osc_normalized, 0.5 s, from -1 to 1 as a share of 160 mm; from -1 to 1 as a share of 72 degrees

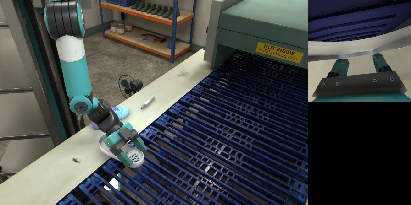R 426 -575 73, 58 -57 -59, 70 71 0, 64. Camera 426 -1088 688, 10 79 -61, 99 -12 1

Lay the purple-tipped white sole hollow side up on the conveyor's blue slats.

[0.491, -0.317, -0.111, -0.002, 0.006, -0.054, -0.15]
